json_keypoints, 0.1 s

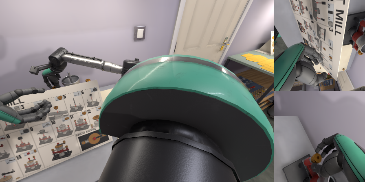R 599 -466 153, 3 0 -100, 98 -17 3, 27, tips 16 24 125, 23 69 126, 1 64 125, -10 42 62, -22 41 56. L 419 -286 283, -27 -95 -17, 1 -18 98, 30, tips 15 -24 124, 21 -69 126, 4 -69 125, -12 -70 122, -28 -72 109. Base. Head -73 38. Camera 44 -83 565, 20 -76 -62, -96 -29 4
{"right": {"points": [595.6, -466.6, 273.4, 576.0, -461.9, 152.7, 622.8, -470.0, 154.2], "thumb": [16.4, 24.0, 124.6], "index": [23.2, 68.9, 125.6], "middle": [0.9, 64.1, 125.4], "ring": [-10.2, 41.7, 62.4], "little": [-21.8, 41.0, 56.2]}, "left": {"points": [452.2, -172.5, 304.0, 419.7, -290.6, 307.8, 419.1, -281.5, 258.9], "thumb": [15.3, -24.3, 124.3], "index": [20.9, -69.2, 125.6], "middle": [4.1, -68.9, 125.4], "ring": [-12.4, -69.8, 121.7], "little": [-27.5, -72.0, 109.1]}, "base": [0.0, 0.0, 0.000], "head": [-1.279, 0.660]}

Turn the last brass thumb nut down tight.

{"right": {"points": [595.5, -467.1, 273.7, 577.2, -462.6, 153.0, 621.5, -470.3, 154.4], "thumb": [4.4, 27.0, 124.6], "index": [33.1, 62.9, 125.6], "middle": [11.9, 70.1, 125.3], "ring": [-10.2, 41.7, 62.6], "little": [-21.5, 41.0, 56.2]}, "left": {"points": [452.2, -172.6, 304.0, 419.6, -290.7, 307.9, 419.0, -281.6, 258.9], "thumb": [15.2, -24.4, 124.0], "index": [20.9, -68.4, 125.1], "little": [-27.5, -71.9, 109.1]}, "base": [0.0, -0.1, 0.000]}
